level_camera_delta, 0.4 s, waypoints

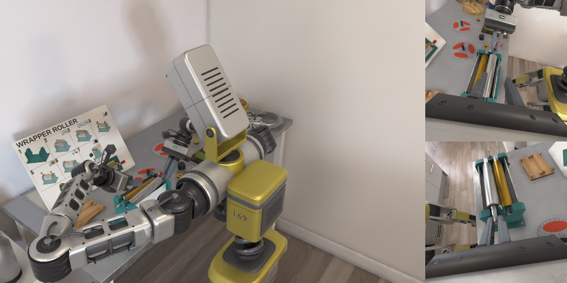R -179 808 1117, -41 73 -55, -81 0 59, 9. L -268 728 970, 47 61 64, 81 0 -59, 38. Base. Camera 1794, 0 51 86, 100 1 0

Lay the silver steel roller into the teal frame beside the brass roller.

R500509500496500503491 L500500500 B500500500
